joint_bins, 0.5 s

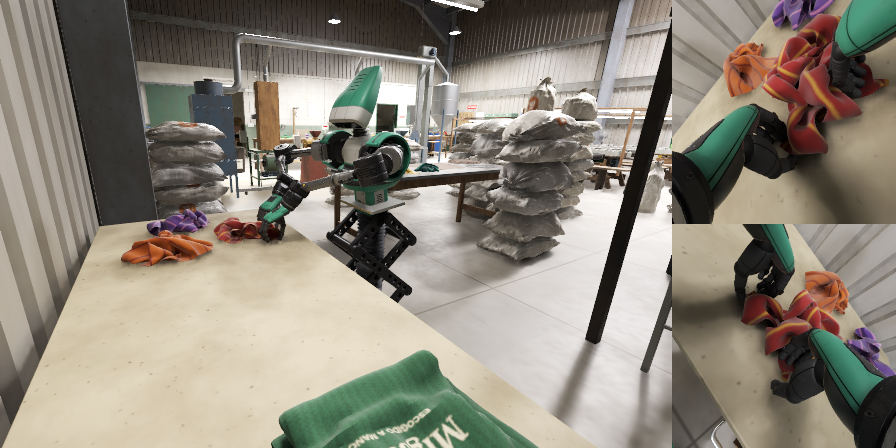R joints 91 50 -103 124 41 -56 63, 451 -65 835, 2 0 -100, 89 45 1, 33, tips 15 22 124, 21 71 125, 4 71 125, -13 72 122, -27 74 109. L joints 97 46 -109 117 43 -57 73, 493 81 835, 0 0 -100, -96 27 0, 31, tips 15 -24 124, 21 -70 125, 4 -70 125, -13 -71 122, -28 -73 109. Torso joints 226. Base. Camera 871 1275 1268, -46 -84 -29, -88 48 1

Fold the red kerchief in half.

128 128 128 127 128 128 128 26 128 133 128 128 121 128 128 122 128 128 121 128 128 121 128 128 128 128 127 128 128 128 18 128 124 128 128 135 128 128 135 128 128 135 128 128 135 128 128 128 128 128
